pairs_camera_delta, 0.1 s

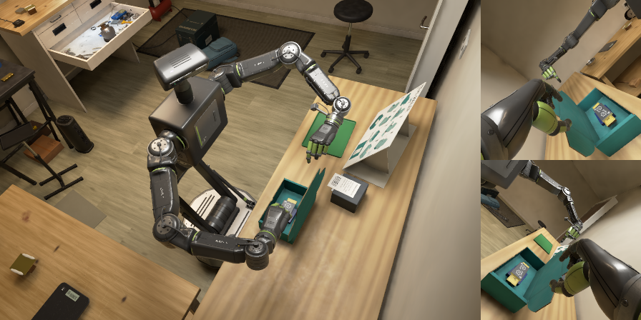R 133 197 1128, 40 16 90, 21 -97 8, 29, tips 16 16 124, 15 76 125, 6 44 73, -10 40 65, -21 40 59. L 279 -7 1265, -14 91 40, 64 -22 73, 26, tips 15 -18 124, 16 -76 125, 6 -43 73, -10 -40 65, -22 -39 59. Base. Camera 2138, -11 -60 -79

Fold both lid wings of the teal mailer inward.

R: position x=+22 y=+8 z=-8 rotation rx=-3.9 ry=+1.1 rz=-4.3 grip=+9 thumb thumb_x=+0 thumb_y=-6 thumb_z=+0 index index_x=+0 index_y=+7 index_z=+0 middle middle_x=+0 middle_y=+0 middle_z=+1 ring ring_x=+0 ring_y=+0 ring_z=+1 little little_x=+0 little_y=-1 little_z=+1 | L: position x=+21 y=+11 z=-9 rotation rx=-1.7 ry=+5.2 rz=-0.4 grip=+12 thumb thumb_x=+0 thumb_y=+8 thumb_z=+0 index index_x=+0 index_y=-8 index_z=+0 middle middle_x=+0 middle_y=+0 middle_z=+1 ring ring_x=+0 ring_y=+0 ring_z=+1 little little_x=+0 little_y=+0 little_z=+1 | base forward=+0 left=+0 turn_left=+0.0
